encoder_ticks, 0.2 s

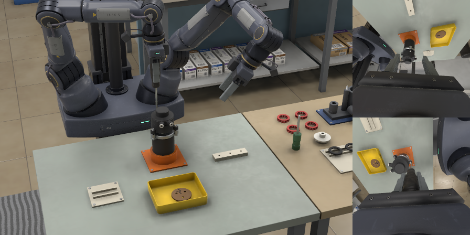R joints -24 34 40 81 -30 91 -17, 358 62 295, 0 0 -100, -99 10 0, 29. L joints 26 31 29 65 -2 98 -108, 486 251 270, -19 -54 -82, 94 -34 0, 61. Torso joints 532. Base. Camera 1968 -352 1146, -82 24 -52, 30 95 -2
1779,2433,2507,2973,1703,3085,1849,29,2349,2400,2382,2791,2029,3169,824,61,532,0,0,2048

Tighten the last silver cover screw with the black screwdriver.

1828,2397,2535,3010,1709,3087,1733,19,2349,2400,2382,2791,2029,3168,824,61,532,0,0,2048
